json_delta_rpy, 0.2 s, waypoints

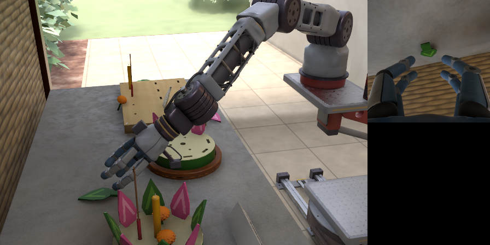R 1065 487 879, 78 1 -62, 11 98 16, 53, tips 18 -35 147, 18 34 147, -18 34 147, -18 -34 147. Base. Camera 1038 1297 1379, -15 -89 -43, -98 18 -2

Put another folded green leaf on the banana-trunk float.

{"arm": {"position": {"x": 4.8, "y": 0.2, "z": 2.7}, "rotation": {"roll": 13.8, "pitch": 3.2, "yaw": -9.2}, "grip": 0.44, "thumb": {"thumb_x": 0.0, "thumb_y": -1.0, "thumb_z": 0.0}, "index": {"index_x": 0.0, "index_y": 1.7, "index_z": 0.0}, "middle": {"middle_x": 0.0, "middle_y": 1.5, "middle_z": 0.0}, "ring": {"ring_x": 0.0, "ring_y": -1.5, "ring_z": 0.0}}, "base": {"forward": 0.0, "left": -0.5, "turn_left": 0.0}}
